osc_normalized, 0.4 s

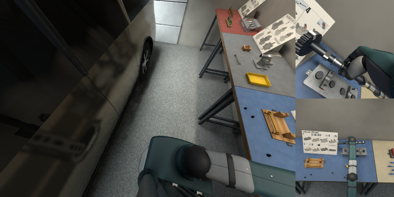R 42 -778 217, 0 1 -100, -4 -100 -1, 5, tips 15 32 124, 17 60 125, 6 45 62. Base. Camera 6 188 680, 52 14 -84, 26 -97 0

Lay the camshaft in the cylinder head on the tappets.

[0.000, 0.000, 0.000, 0.000, 0.000, 0.000, 1.00, 0.000, 0.000, 0.000, 0.000, 0.000, 0.000, 0.000, 0.000, 0.000, -0.096, 0.000, -0.001]
